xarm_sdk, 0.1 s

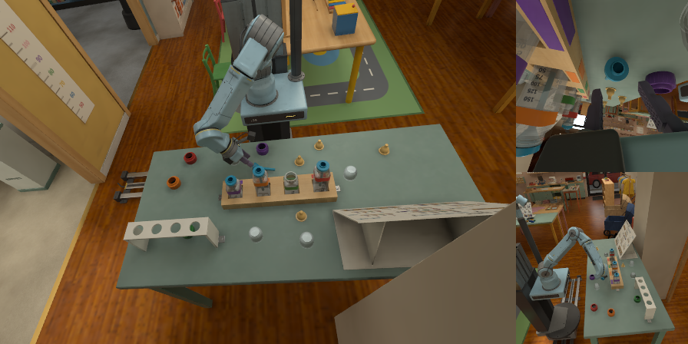R 545 -46 72, 9 57 -82, -92 -25 -28, 47. Base. Camera 1086 75 806, -56 -10 -82, 2 99 -13
arm.set_servo_cartesian([544.9, -45.9, 72.5, -160.8, 30.2, -64.6])
arm.set_gripper_position(559)
base.move(0.0, 0.0, 0.0)

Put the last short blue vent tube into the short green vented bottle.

arm.set_servo_cartesian([547.4, -54.8, 72.5, -167.5, 41.1, -78.6])
